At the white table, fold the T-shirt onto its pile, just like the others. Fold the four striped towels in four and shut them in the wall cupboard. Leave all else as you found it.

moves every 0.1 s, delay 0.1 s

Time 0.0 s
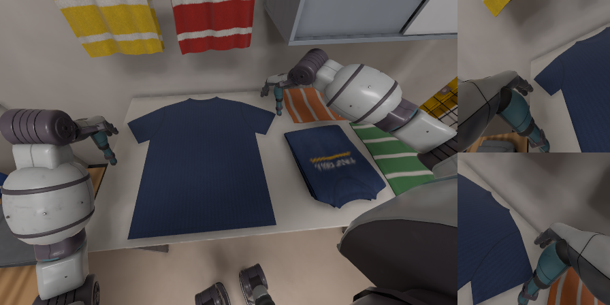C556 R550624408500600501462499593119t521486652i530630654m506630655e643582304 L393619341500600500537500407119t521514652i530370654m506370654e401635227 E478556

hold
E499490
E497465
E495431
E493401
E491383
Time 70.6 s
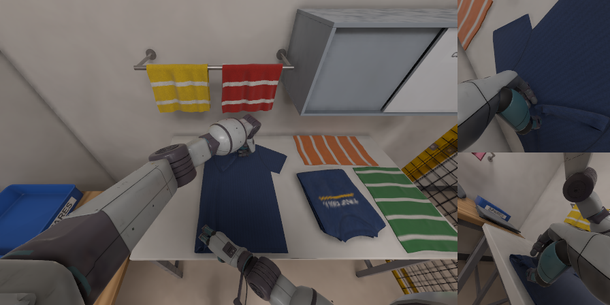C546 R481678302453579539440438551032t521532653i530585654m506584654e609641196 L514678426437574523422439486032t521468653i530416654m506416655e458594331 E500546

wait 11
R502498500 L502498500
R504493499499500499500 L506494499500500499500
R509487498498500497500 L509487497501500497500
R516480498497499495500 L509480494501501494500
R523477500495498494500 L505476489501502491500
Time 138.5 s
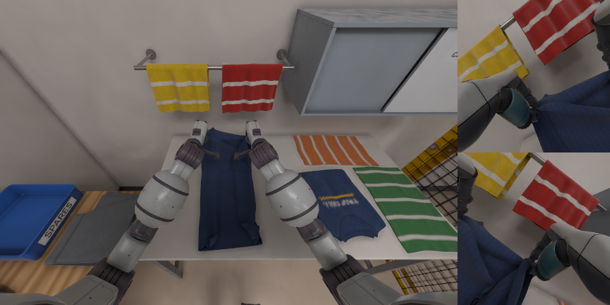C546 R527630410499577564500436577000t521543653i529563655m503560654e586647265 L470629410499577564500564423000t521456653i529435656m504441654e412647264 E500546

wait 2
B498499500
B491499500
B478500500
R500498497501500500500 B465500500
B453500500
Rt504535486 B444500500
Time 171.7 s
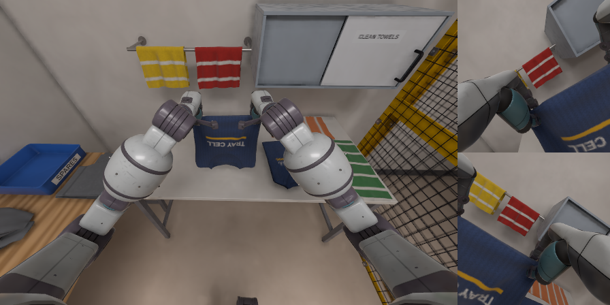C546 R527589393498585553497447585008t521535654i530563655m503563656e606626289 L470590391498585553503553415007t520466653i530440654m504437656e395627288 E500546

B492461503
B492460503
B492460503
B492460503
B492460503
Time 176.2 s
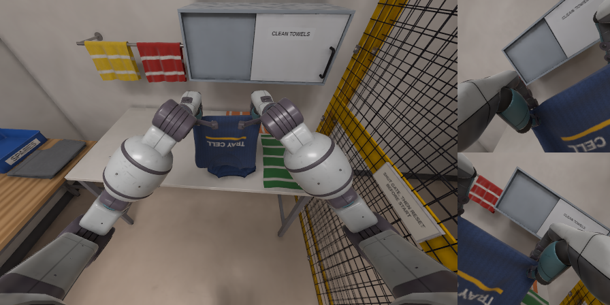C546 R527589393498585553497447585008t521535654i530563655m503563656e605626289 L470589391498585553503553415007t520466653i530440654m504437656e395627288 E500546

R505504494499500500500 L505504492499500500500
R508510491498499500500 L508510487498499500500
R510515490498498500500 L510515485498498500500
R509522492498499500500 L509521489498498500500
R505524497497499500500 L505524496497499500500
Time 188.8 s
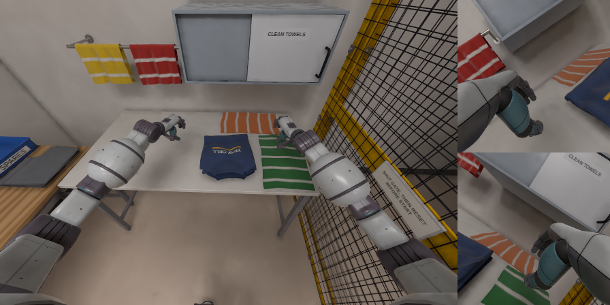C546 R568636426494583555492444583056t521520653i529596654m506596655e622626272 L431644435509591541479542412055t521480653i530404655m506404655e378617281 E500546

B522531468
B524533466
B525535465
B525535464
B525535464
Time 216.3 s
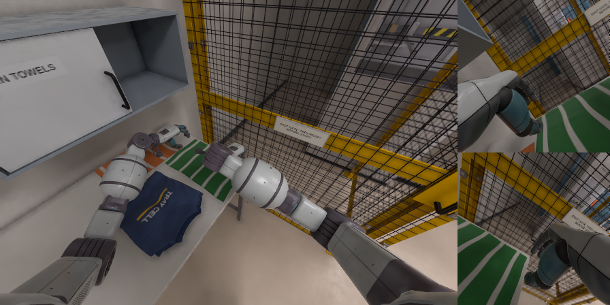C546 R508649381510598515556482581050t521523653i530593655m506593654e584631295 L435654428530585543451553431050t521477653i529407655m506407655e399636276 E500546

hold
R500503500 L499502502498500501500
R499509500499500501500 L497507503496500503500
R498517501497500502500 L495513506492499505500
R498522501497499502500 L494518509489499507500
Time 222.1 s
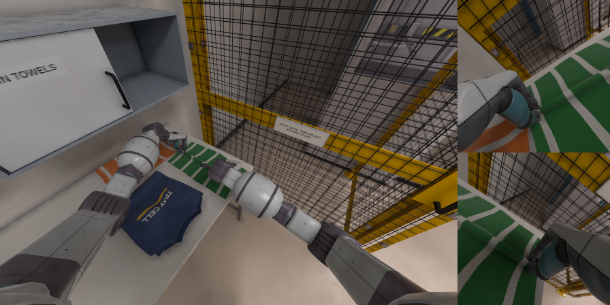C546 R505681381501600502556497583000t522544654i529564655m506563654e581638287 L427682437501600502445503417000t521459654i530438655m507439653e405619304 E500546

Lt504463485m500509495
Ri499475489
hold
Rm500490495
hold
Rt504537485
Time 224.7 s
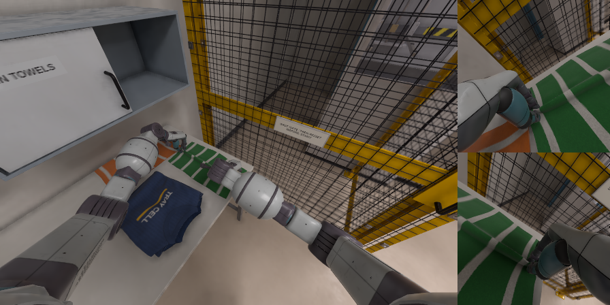C546 R506675381505600508555490583000t522543654i530563655m505562653e582637287 L427676437508599511445514417000t521458654i529437655m506439653e403621299 E500546

R504477503508500494500e505493508 L501478503512500493500
R506478506508500494500e506492510 L503479506512500492500
R507479509508500494500e506492509 L504481508511500492500
R508480510508500494500 L506481510511500492500
R509480511507500494500 L506481511512500492500
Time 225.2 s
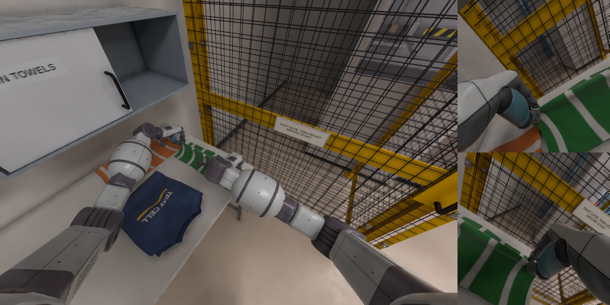C546 R509664385514596522554474580000t522544654i530563655m505562654e585633292 L429664441520593530449535422000t521458654i529437655m506439653e402626294 E500546

R509482512506500495500 L507483511511500493500
R509482514506500496500 L508484512509500494500
R511483516506500496500 L510484515508500495500
R512485517505500496500e508490509 L511485517508500495500
R512486517505500497500m502490495e509489509 L511486518508500495500
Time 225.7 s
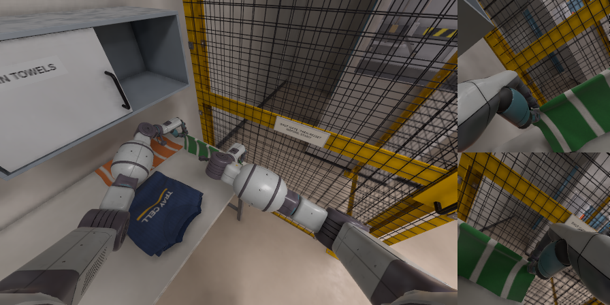C546 R514653393522592533551460576000t522544654i530563655m505562654e587629297 L434654449530584545454554430000t521458653i529436655m506439654e408627297 E500546

R512487517505500497500 L512488518507500495500
R510491514503500498500 L509492514505499497500
R506495509502500499500 L506495509504499498500
R503498504
hold
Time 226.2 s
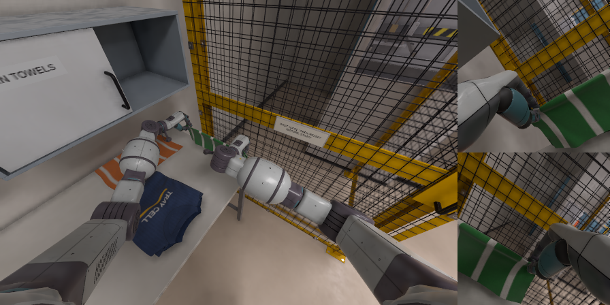C546 R519647401526589539549454574000t522544654i530563655m507562654e589626299 L439648457535577554458564436000t521457653i529436655m506438654e414625301 E500546

hold
L500501500
hold
hold
hold
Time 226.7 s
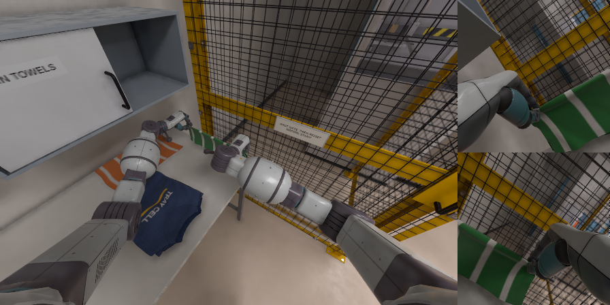C546 R519647401526588539549453573000t522544654i530563655m507562654e590626299 L439648457535577554458564436000t521457653i529436655m506438654e414625301 E500546

hold
hold
hold
hold
hold
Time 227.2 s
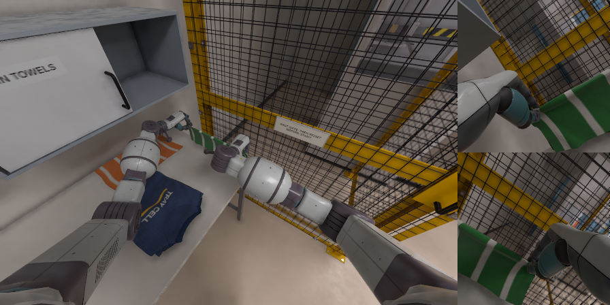C546 R519647401526588539549453573000t522544654i530563655m507562654e590626299 L439648457535577554458564436000t521457653i529436655m506438654e414625301 E500546

hold
hold
hold
hold
hold
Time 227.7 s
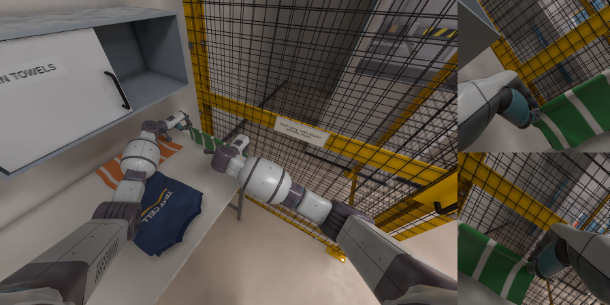C546 R519647401526588539549453573000t522544654i530563655m507562654e590626299 L439648457535577554458564436000t521457653i529436655m506438654e414625301 E500546

hold
hold
hold
hold
hold
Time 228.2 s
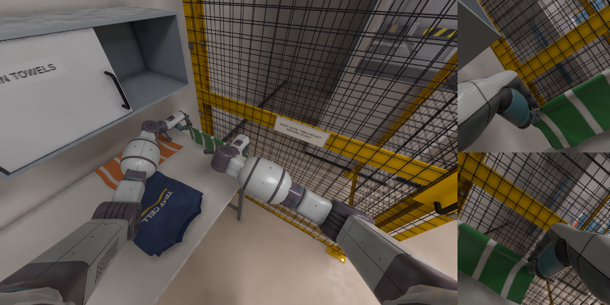C546 R519647401526588539549453573000t522544654i530563655m507562654e590626299 L439648457535577554458564436000t521457653i529436655m506438654e414625301 E500546

hold
hold
hold
hold
hold
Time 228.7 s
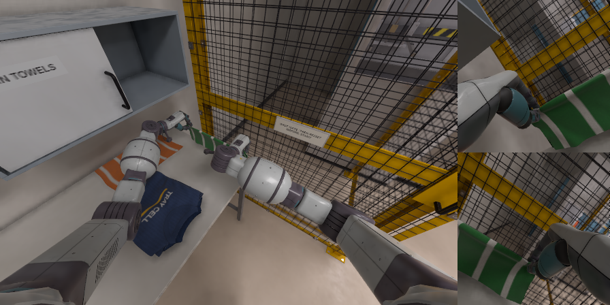C546 R519647401526588539549453573000t522544654i530563655m507562654e590626299 L439648457535577554458564436000t521457653i529436655m506438654e414625301 E500546

hold
hold
R499504498 L499504499
R498508497 L498508497499500501500
R497515494 L496515494498500501500
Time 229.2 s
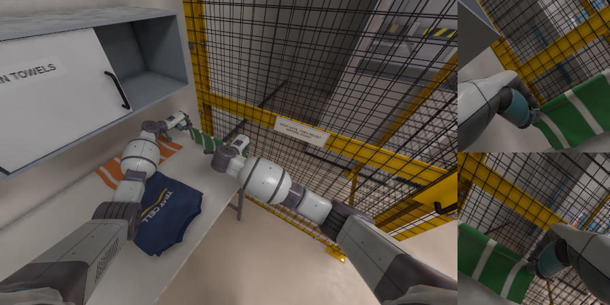C546 R519649400526588539549453574000t522544654i530563655m507562654e589626299 L439650456535577553458564436000t521457653i529436655m506438654e414626301 E500546

R495519492 L494518492498500501500
R493521490e497507493 L492521489498500501500
R492521488e497507494 L491520488498500502500
R491520486 L490519486498500502500
R490520484 L490519485497500502500
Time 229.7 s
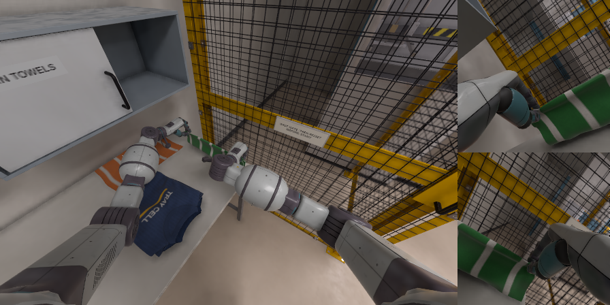C546 R516658395526589539549453574000t522544654i530563655m507562654e587631294 L435659451533580551456560433000t521457653i529436655m506439654e412629296 E500546

R489517484 L489517484497500502500
R488518483 L489516483
R488518482 L489518482497501501500
R489517483e494506493 L489517483497501502500
R489516484 L489515484497500502500
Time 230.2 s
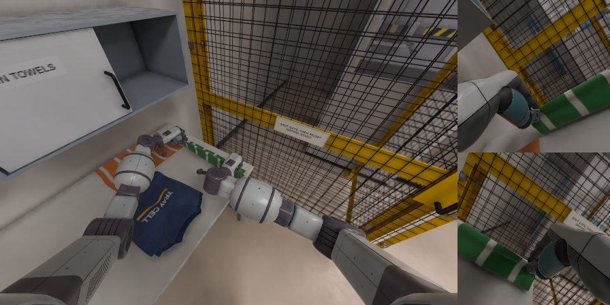C546 R510668386526589539549454574000t522544654i530563655m507562654e584635290 L430669442531583547454556431000t521457653i529436655m506439654e408632288 E500546

R489517484 L490516484497500502500
R489517483 L490517483497500502500
R489514484 L490514485497500502500
R492510488 L492510488
R495507492500499499500 L495506493
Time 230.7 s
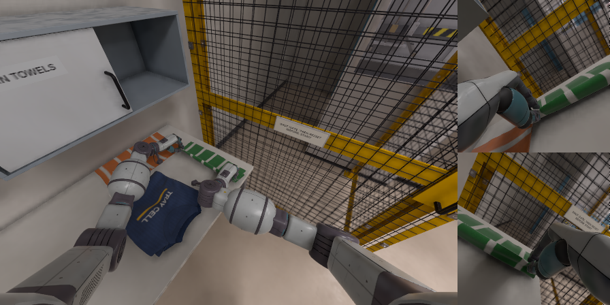C546 R504677378526588539549453573000t522544654i530563655m507562654e580639285 L424677433527586542452550428000t522458653i529437655m506439654e404635282 E500546

R498503497 L498504497499500500500
R500501499500500500500
hold
R500500500
hold
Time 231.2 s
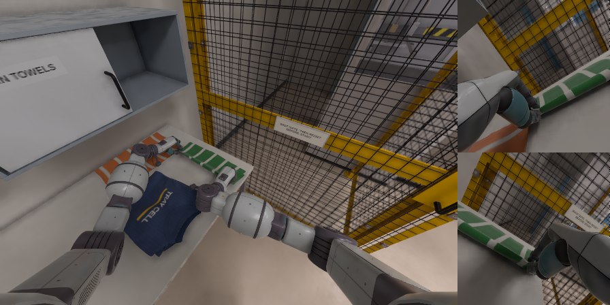C546 R503677377526588539549453574000t522544654i530563655m507562654e579640285 L423678432528587542453550427000t522458653i529437655m506439654e404635282 E500546

hold
hold
R500499500
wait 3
Rt503533487i499479491m500493496 Lt503468488i499521491m500506496
Rt501516493i500495497m499504498 Lt502484494i500505497m500495499
Rt500496498i501513499m499517500 Lt500503499i500487500m500483501
Rt500488500i501518499m499515500 Lt500510500i500481499m500486500
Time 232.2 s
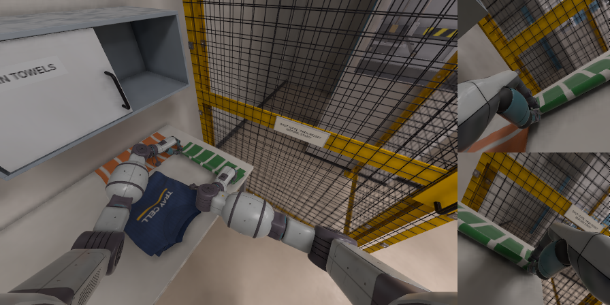C546 R503677377526588539549453574001t522545653i530566656m506566653e579640285 L423678432528587542453550427002t522457653i530434655m506434653e403635282 E500546

Rt500486501i500519499m500517501 Lt500513501i500482499m500483501
Ri500511500m500508501 Lt500509501m500491501
Rt500497500i500502500 Lt500503500i500497500m500495501
Rm500499500 Li500501500
Rt500501500m500499500 Lt500499500m500501500
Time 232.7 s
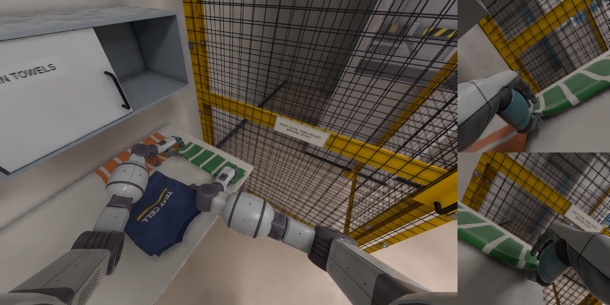C546 R503677377526588539549453574031t522532653i530584654m506584655e579640285 L423678432527587542452550427031t522468653i530416654m506416655e403635282 E500546

hold
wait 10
R500498499 L499497498
R498494497499500501500 L498493496499500501500
R497487495498500501500e501498504 L497487495
R496479494497500502500e501496506 L497480495498500502500
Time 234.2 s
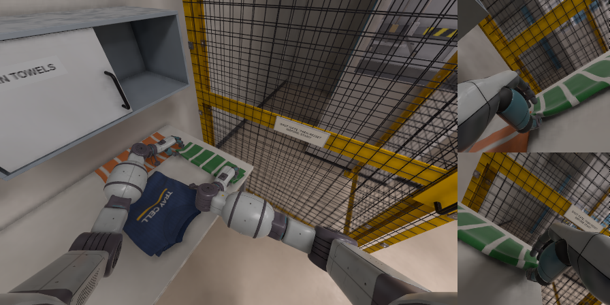C546 R502674376525589538549455574030t522533653i530583654m506583655e580639285 L422675431527587541452549427030t522467653i530417654m506417655e401635280 E500546

R500475495496500502500e504496505 L498476495497500502500
R506473495496500503500e507495504 L501473498497500502500
R511475494495500503500e512496502 L505477498497500501500
R516474493495501503500e515495500 L508478498498500501500
R516479492496501502500 L508483498498501501500
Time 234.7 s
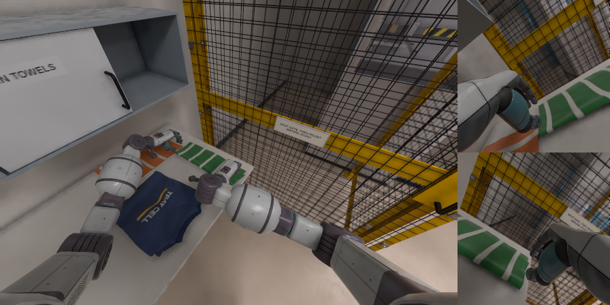C546 R506661372520593531551463578030t522533653i530583654m506583655e585637287 L424663429524590537451544425030t522467653i530417654m506417655e396633279 E500546

R513485494498500501500 L505488499
R507493496 L503494499499500500500
R503497499499500500500 L501498500
hold
hold
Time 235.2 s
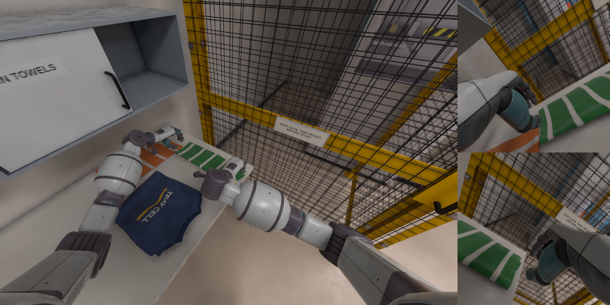C546 R509656370519594529552466579030t522533653i530583654m506583655e588636286 L425659429523591535450542424030t522467653i530417654m506417655e395632280 E500546

hold
R499500502500498500500t500496500i500504500m500504500 L499499495t500504500i500497500m500496500
R497500505499495500500t500493500i500507500m500507500 L498497489501499500500t500507500i500493500m500493500
R494500509497491501500t500490500i500510500m500510500 L495494480501497500500t500509500i500491500m500491500
R492500512496487501500t500489500i500510500m500511500 L494492473501496500500
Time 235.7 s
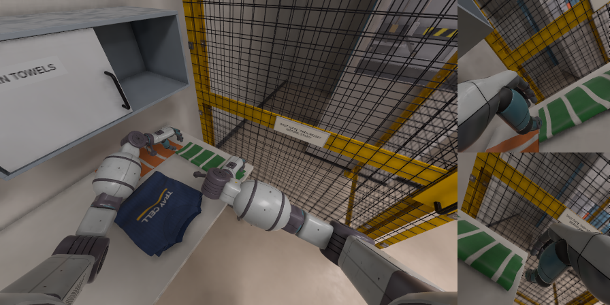C546 R508657372516595528546468583044t521526653i530590654m506590655e590635287 L424658424522590536452543423043t522474653i530410654m506410655e393634274 E500546

R491500514496485501500t500492500i500508500e515489508 L494492469501496499500
R491501514496484501500t500495500e516488509 L494492469501497499500
R490502516496483502500e515488508 L494492469501497499500
R489502516496483502500 L495492469501496499500
R490502516496483502500 L495492470501496499500
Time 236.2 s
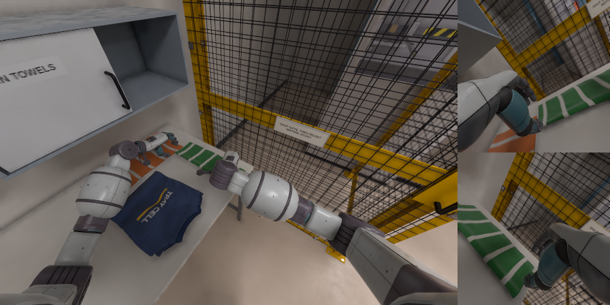C546 R502657380508597524520475595060t521518653i530598654m506598655e596629292 L421653407521589540458545421049t522477653i530407654m506407655e388639256 E500546

R489502516496483502500 L495493470501496499500
R488503516496484502500 L496494471500496500500
R488503516496484502500 L497494472500496500500
R488504516496483502500e508485513 L498493473501497499500
R488504516497483501500e506484515 L498494473501497499500
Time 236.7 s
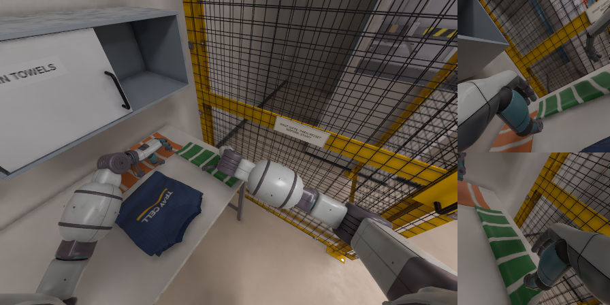C546 R495659389499599517487483598060t521518653i530598654m506598655e600622298 L419649390518588543465547419049t522477653i530407654m506407655e386641239 E500546

R487504516497483500500 L498494474500497500500
R486505516497483500500 L499494474499497500500
R485506517497483500500 L499495474499496500500e506504475
R485508516497483499500 L499496474500497500500e508505475
R485508516497484499500 L499495475500497500500e506504475
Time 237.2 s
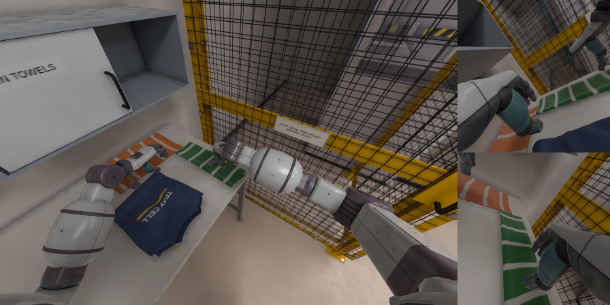C546 R486662398498599511457489590060t521518653i530598654m506598655e598614307 L418646376516588545470547417049t522477653i530407654m506407655e388644225 E500546

R485510516497484500500 L500496475499497500500
R484509517498483500500 L501494477500497500500
R484509517498483499500 L501495477500497500500
R484511516497483499500 L501496476500496500500
R484511517497484499500 L502496477500496500500
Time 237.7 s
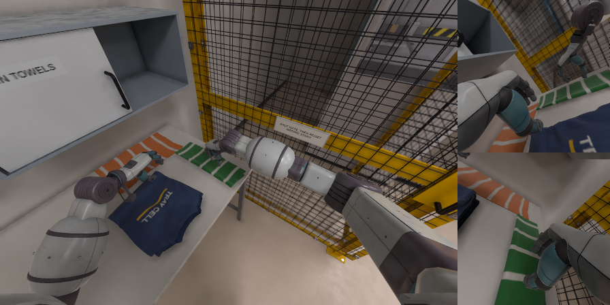C546 R479667405498600506433494574060t521518653i530598654m506598655e591606316 L418643364513588545476547415049t522477653i530407654m506407655e392645211 E500546

R484511516497484499500 L502496479500497500500
R484511515497485500500 L502497481499498500500
R488508512498489500500e480490512 L502498485499498500500
R492505507500493500500 L501499491
R497501503 L501499496
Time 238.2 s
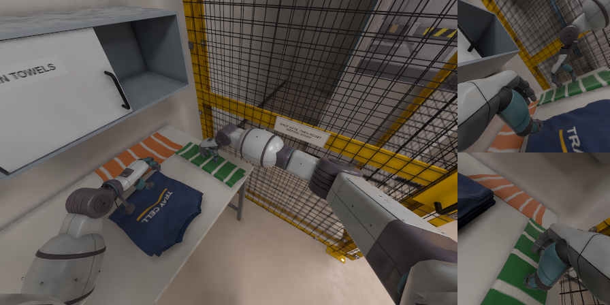C546 R471672412498600502418497557060t521518653i530598654m506598655e579601324 L419642355511588546479547414049t522477653i530407654m506407655e396645203 E500546

hold
hold
hold
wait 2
R500501500
R500501500499500500500
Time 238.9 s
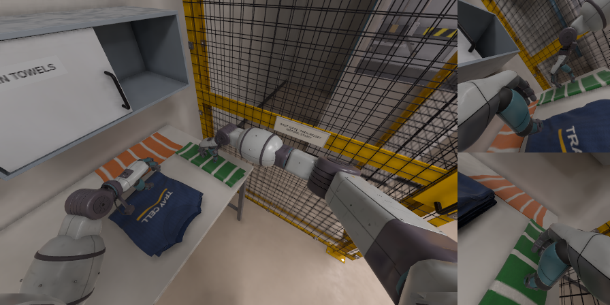C546 R471672412498600502418497557060t521518653i530598654m506598655e579601324 L419642355511588545479547414049t522477653i530407654m506407655e396645202 E500546

hold
hold
hold
R500503499
R499506499
R499510499500501500500
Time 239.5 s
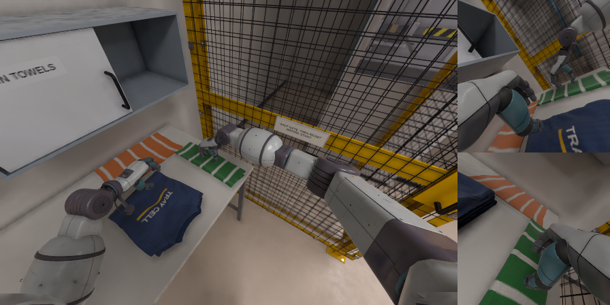C546 R471673412498600501418497557060t521518653i530598654m506598655e578602324 L419642355511588545479547414049t522477653i530407654m506407655e395645203 E500546

R498512500
R498515499500501500500
R498514499501501500500
R499511499
R500506500500501500500
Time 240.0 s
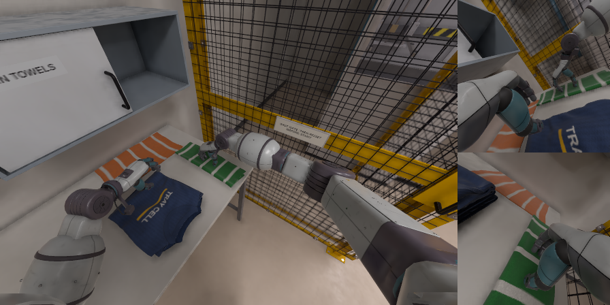C546 R470680411498600502419497558060t521518653i530598654m506598654e576605322 L419642355511588545479547414049t522477653i530407654m506407655e396645203 E500546

R500504500
Rm500501500
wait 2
Rt501503500i500499500m500499500
Rt501505500i500495500m500495500
hold
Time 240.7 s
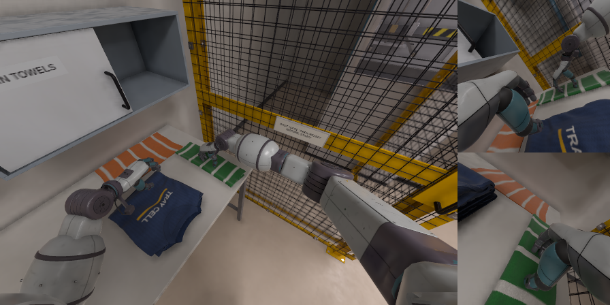C546 R470681412498600501419498559059t521518653i530597654m506597654e576605323 L419642355511588545479547414049t522477653i530407654m506407655e395645203 E500546

Rt500505500i500495500m500495500
Rt500505500i500496500m500495500
Ri500496500
Rt500505500i500496500m500496500
Rt501505500i500496500m500496500
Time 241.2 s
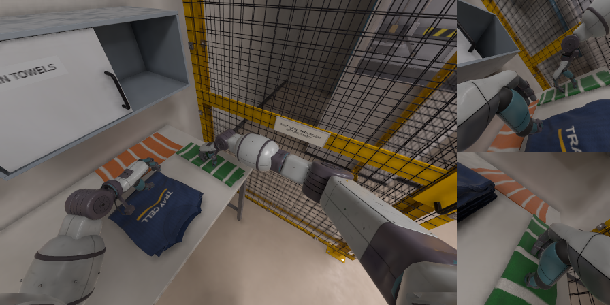C546 R470680412498600501419498559047t521522653i530590654m506590654e576605323 L419642355511588545479547414049t522477653i530407654m506407655e395645203 E500546

Rt501505500i500496500m500496500
Rt501505500i500496500m500496500
Rt500506500i500496500m500496500
Ri500496500m500496500
Rt500506499i500496500m500496500
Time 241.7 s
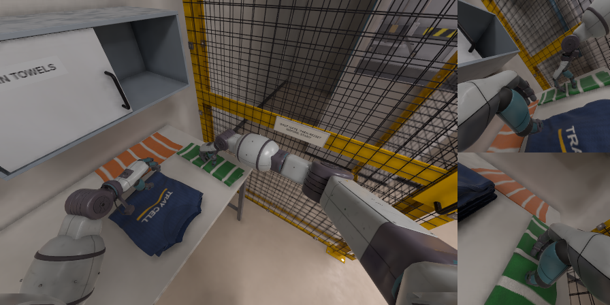C546 R470680412498600501419498559038t521527654i530585654m506585654e576605323 L419642355511588545479547414049t522477653i530407654m506407655e395645203 E500546

Rt500506499i500496500m500496500
Rt501506500i500496500m500496500
Ri500495500m500496500
Rt500504500i500495500m500495500
Rt500506500i500495500m500495500
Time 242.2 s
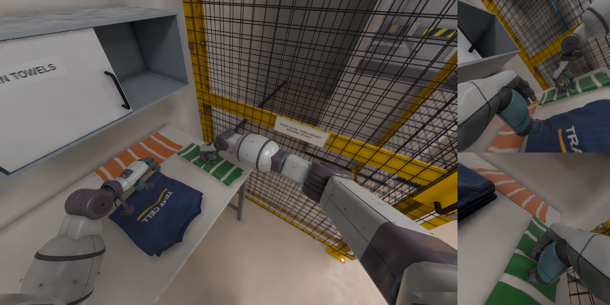C546 R470680412498600501419497559026t521532654i530579655m506579654e576605323 L419642355511588545479547414049t522477653i530407654m506407655e395645203 E500546

R501504499t500506500i500495500m500495500
Rt500506500i500494500m500495500
Rt501507500i500494500m500495500
Rt501508500i500493500m500495500
Rt501503499i500493499m500494500
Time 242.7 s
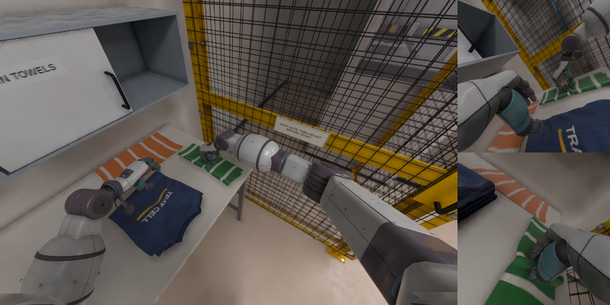C546 R470680411498600501419497559015t520537654i530572655m506572655e576605323 L419642355511588545479547414049t522477653i530407654m506407655e395645203 E500546

Ri500492499m500494500
Ri500492499m500493499
Ri500492499m500496499
Rt502511498i499494497m500497498
Rt503524494i499486494m500493496
